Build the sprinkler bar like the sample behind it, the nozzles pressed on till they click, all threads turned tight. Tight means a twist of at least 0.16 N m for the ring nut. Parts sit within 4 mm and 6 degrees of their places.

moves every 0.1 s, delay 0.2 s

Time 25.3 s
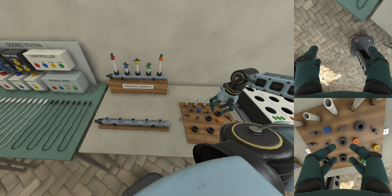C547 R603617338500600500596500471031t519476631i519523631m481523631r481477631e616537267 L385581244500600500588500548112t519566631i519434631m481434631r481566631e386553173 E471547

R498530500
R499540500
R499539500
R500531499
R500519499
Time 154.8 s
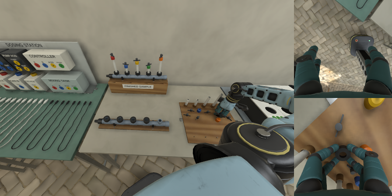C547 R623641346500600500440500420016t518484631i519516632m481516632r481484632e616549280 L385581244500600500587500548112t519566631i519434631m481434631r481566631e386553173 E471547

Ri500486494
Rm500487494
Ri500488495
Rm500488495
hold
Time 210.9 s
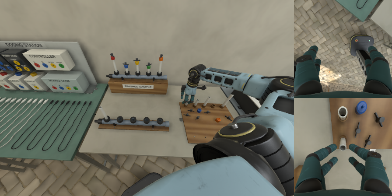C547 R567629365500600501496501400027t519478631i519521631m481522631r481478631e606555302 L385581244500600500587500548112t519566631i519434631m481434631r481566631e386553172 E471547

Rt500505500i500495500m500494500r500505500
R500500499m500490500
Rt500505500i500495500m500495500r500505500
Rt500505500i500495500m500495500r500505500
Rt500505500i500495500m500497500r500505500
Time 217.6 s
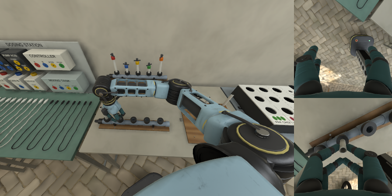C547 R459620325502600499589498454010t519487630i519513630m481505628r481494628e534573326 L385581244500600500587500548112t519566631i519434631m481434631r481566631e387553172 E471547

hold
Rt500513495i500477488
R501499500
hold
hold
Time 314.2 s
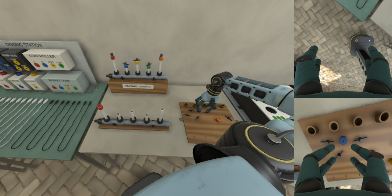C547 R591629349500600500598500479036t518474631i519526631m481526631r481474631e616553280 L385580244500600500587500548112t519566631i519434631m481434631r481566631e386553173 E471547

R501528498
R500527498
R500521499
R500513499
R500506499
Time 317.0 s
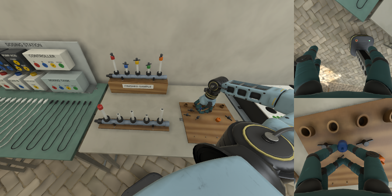C547 R590636348500600500598500479018t518482630i519516630m481505626r481495626e616552282 L385580244500600500587500548112t519566631i519434631m481434631r481566631e386553173 E471547

R434453502500501500500
R424463503499502500500
R418473503
R415480501499502500500
R415485499500502500500
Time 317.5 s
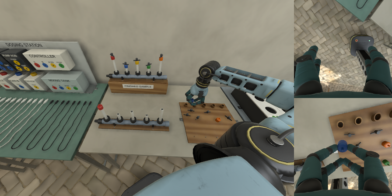C547 R567615350500600500597500477018t518482630i519516630m481505626r481495626e614553287 L385581244500600500588500548112t519566631i519434631m481434631r481566631e386553173 E471547

R414488496
R414490492500502501500
R414490488500502501500
R415491484500502501500e446498546 Le500501500
R416490480500502501500
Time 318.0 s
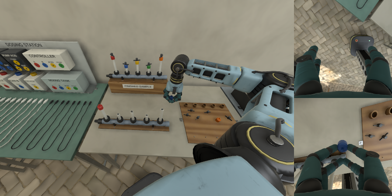C547 R534609349501600500597499475018t518482630i519516630m481505626r481495626e601554308 L385581244500600500587500548112t519566631i519434631m481434631r481566631e386553173 E471547

R418490475500502501500
R419490471500502501500
R420490468
R420491467500502501500
R420491466e425493514
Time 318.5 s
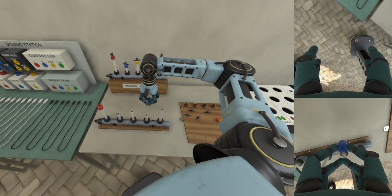C547 R504606342501600500596499472018t518482630i519516630m481505626r481495626e578553325 L385580244500600500587500548112t519566631i519434631m481434631r481566631e386553173 E471547

R421493466e423495508
R427499469500501501500e427496501 Le500499500
R435505473
R453514481501501501500
R471517489
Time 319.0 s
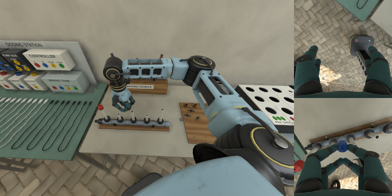C547 R472603329501600499596499471018t518482630i519516630m481505626r481495626e548552331 L385581244500600500588500548112t519566631i519434631m481434631r481566631e387554172 E471547

R486515496
hold
hold
hold
R501500499500500501500
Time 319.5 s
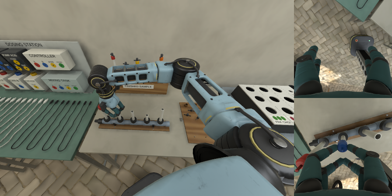C547 R459608324501600500595499470018t518482630i519516630m481505626r481495626e535553330 L386581244500600500588500548112t519566631i519434631m481434631r481566631e387554173 E471547

hold
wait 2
R503501500
R504504500
R504506500500500499500
R504506500
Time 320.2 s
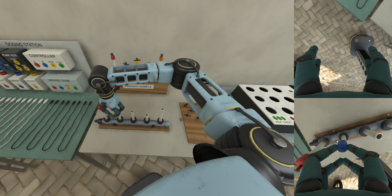C547 R459609324500600500595500470018t518482630i519516630m481505626r481495626e536554330 L385581244500600500587500548112t519566631i519434631m481434631r481566631e387554173 E471547

R503507500
R502507500
R502507499
R502507499
R501507499
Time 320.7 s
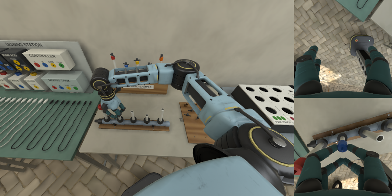C547 R460611324501600500595499470018t518482630i519516630m481505626r481495626e536555330 L385581244500600500587500548112t519566631i519434631m481434631r481566631e387554173 E471547

R501507500
R501507500
R501507500
R502507499
R502507500
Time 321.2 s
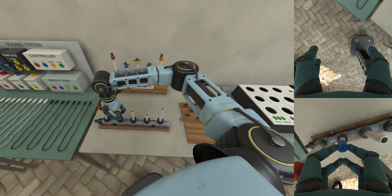C547 R460614324501600500595499470018t518482630i519516630m481505626r481495626e536556330 L385581244500600500587500548112t519566631i519434631m481434631r481566631e387554173 E471547

R502506500
R501499500
R501499500
hold
hold
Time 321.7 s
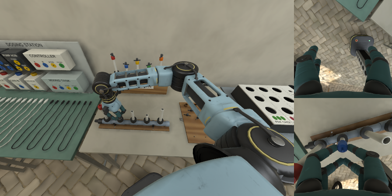C547 R460615325501600501595500470018t518482629i519516630m481505626r481495626e536556330 L385581244500600500587500548112t519566631i519434631m481434631r481566631e387554173 E471547

hold
hold
R502500500
Rt500518493i500470484m500482489r500518489
Rt500506498i500489496m500493497r500507497
Rt500499500i500501500m500501500r500499500
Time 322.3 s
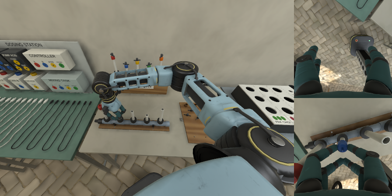C547 R460615324501600500595499470018t518482629i519516630m481505626r481495626e536556330 L385581244500600500587500548112t519566631i519434631m481434631r481566631e387554173 E471547

Rt500497500i500503500m500503500r500497500
Rt500496500i500505500m500504500r500496500
Rt500493500i500507500m500513502r500487502
Rt500494501m500514503r500485503
Rt500499501i500504501m500513503r500487503
Rt500501501m500508502r500492502
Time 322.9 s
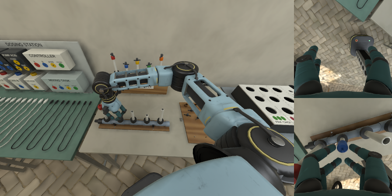C547 R460615324501600500595499470032t518475630i519523630m481514628r481486628e536556330 L385581244500600500587500548112t519566631i519434631m481434631r481566631e387554173 E471547

hold
Rm500503501r500497501
hold
hold
hold
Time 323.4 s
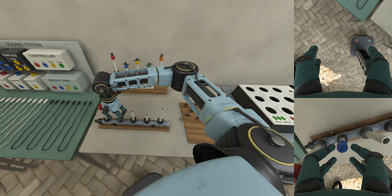C547 R460615324501600500595499470035t518475631i519526631m481525631r481475631e536556330 L385581244500600500587500548112t519566631i519434631m481434631r481566631e387554173 E471547

hold
R503499500
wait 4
R501495499
R501491499500500501500t500504500i500495500m500496500r500504500
R500487499t500503499i500495499m500495499r500505499
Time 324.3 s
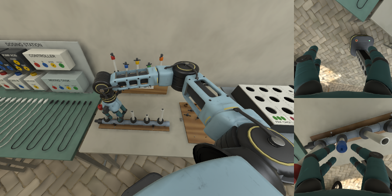C547 R460615325501600500595499470035t518475631i519526631m481525631r481475631e536556330 L385581244500600500587500548112t519566631i519434631m481434631r481566631e387554173 E471547

R500487500t500503500i500496500m500496500r500504500
R500490500t500503499i500496499m500496499r500504499
Rt500499500i500500501m500501500r500499500
Rt500502500i500495499m500496499r500505499
Rt500503501i500496501m500497501r500503501
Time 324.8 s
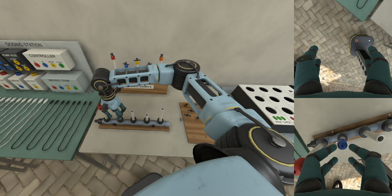C547 R460611324500600500595500470026t518479631i519521631m481521630r481479631e537555330 L385581244500600500587500548112t519566631i519434631m481434631r481566631e387554173 E471547

Ri500495500
Rt500504501i500496501m500497501r500503501
Rt500505500i500495500m500496500r500505500
Rt500506500i500495500m500495500r500505500
Rt500506500i500496500m500495500r500505500
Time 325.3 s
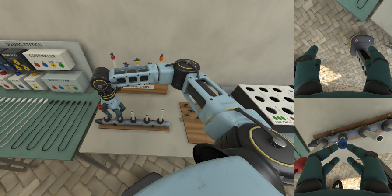C547 R460611325500600500595500470018t518482631i519516631m481518631r481482631e536554330 L385581244500600500587500548112t519566631i519434631m481434631r481566631e387554173 E471547

Rt500502500i500499500m500498500r500502500
Rt500504498i500493498m500494498r500506498
Rt500501500i500499500m500498500r500502500
hold
Rt500502499i500497499m500498499r500502499
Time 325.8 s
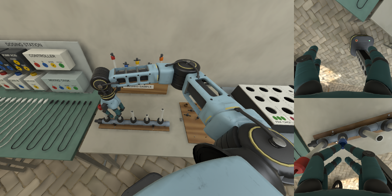C547 R460611325500600500595500470006t518489631i519511631m481512631r481488631e536554330 L385581244500600500587500548112t519566631i519434631m481434631r481566631e387554173 E471547

Rt500506498i500492497m500492497r500508497
Ri500490496
Ri500493497m500496498r500505498
Rt500503499i500495498m500499499r500502499
R502500499t500501499i500497499m500501500r500500501
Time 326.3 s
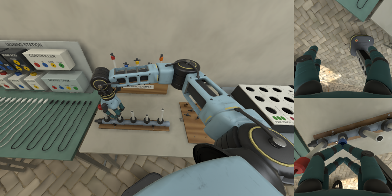C547 R460611325500600500595500470001t518491631i519508631m481507629r481494630e536554330 L385581244500600500587500548112t519566631i519434631m481434631r481566631e387554173 E471547

R502502499i500498499r500499500
R502504499t500501500m500501501
R501505500i500499500r500499500
R501507500i500497499m500499500r500501500
R501508500t500503499i500496499
R502510500499500500500t500502499i500497499m500499500
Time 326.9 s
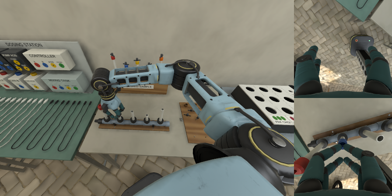C547 R460611325500600501595500470003t518490631i519509631m481509630r481493630e536555330 L385581244500600500587500548112t519566631i519434631m481434631r481566631e387554173 E471547

R502512500m500501500r500499500
R502513500
Rt500503499i500495498m500498499r500501499
Rt500505498i500492497m500495498r500505498
Rt500506498i500491497m500494498r500506498
